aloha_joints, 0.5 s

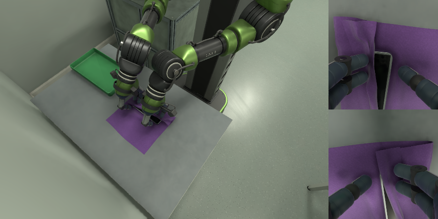R joints -26 7 86 -20 -60 -147, 523 -35 31, -4 0 -100, -100 4 4, 27, tips 0 -22 145, 12 21 147, -12 22 147. L joints -22 2 91 -17 -56 -153, 518 77 28, 0 0 -100, 100 0 0, 36, tips 0 27 146, 12 -26 146, -12 -26 146. Torso joints 705. Base. Camera 730 287 619, -39 -30 -87, -62 78 0
[-0.377, 0.033, 1.585, -0.293, -0.976, -2.677, 0.28, 0.000, 0.027, 0.146, 0.012, -0.026, 0.146, -0.012, -0.026, 0.146, -0.462, 0.117, 1.502, -0.347, -1.052, -2.560, 0.21, 0.000, -0.022, 0.145, 0.012, 0.021, 0.147, -0.012, 0.022, 0.147, 0.705, 0.000, 0.000, 0.000]

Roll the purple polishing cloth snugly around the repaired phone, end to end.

[-0.341, 0.134, 1.478, -0.176, -1.135, -2.770, 0.24, 0.000, 0.025, 0.145, 0.012, -0.023, 0.147, -0.012, -0.023, 0.147, -0.431, 0.225, 1.365, -0.211, -1.161, -2.663, 0.08, 0.000, -0.010, 0.142, 0.012, 0.011, 0.144, -0.012, 0.012, 0.144, 0.705, 0.000, 0.000, 0.000]
